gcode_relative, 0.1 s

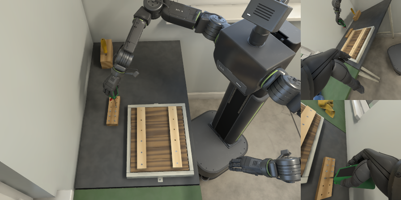R 598 -292 977, 7 -17 -98, 91 41 -1, 37, tips 12 2 104, 19 51 107, 2 53 108, -12 53 103, -28 45 93. L 331 342 1018, 0 0 -100, -50 87 0, 81, tips 13 10 103, 18 -89 104, 3 -90 105, -11 -90 102, -24 -88 86. Base. Camera 808 406 1993, -28 -46 -84, -85 53 0

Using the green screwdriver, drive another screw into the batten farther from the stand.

T1 G91 G1 X-0.3 Y0.5 Z-0.7 A0.0 B0.0 C0.0 S21.7
T2 G91 G1 X-0.3 Y0.5 Z0.0
